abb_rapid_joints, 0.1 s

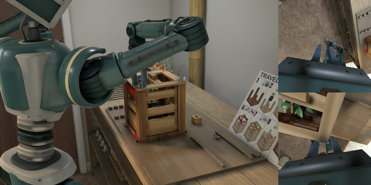R joints 120 46 -105 123 111 -86 78, 356 -158 270, 0 -1 -100, -9 -100 1, 39. L joints 127 85 -98 119 109 -113 56, 315 380 328, 0 0 -100, 30 -96 0, 22. Torso joints 470. Base. Camera -555 -861 638, 75 58 -33, 60 -80 -4
T_ROB_R: MoveAbsJ [119.8,45.8,-104.6,122.5,111.2,-85.9,78.2], vmax, fine, tool0;
T_ROB_R: g_MoveTo 38.7;
T_ROB_L: MoveAbsJ [127.5,84.6,-98.2,119.5,108.7,-113.3,55.8], vmax, fine, tool0;
T_ROB_L: g_MoveTo 22.5;
Set_torso [469.5];
Set_base [0.0,0.0,0.0];

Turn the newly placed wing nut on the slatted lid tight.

T_ROB_R: MoveAbsJ [118.7,45.8,-104.7,118.7,110.1,-86.7,74.3], vmax, fine, tool0;
T_ROB_R: g_MoveTo 38.8;
Set_base [0.1,-0.1,0.0];
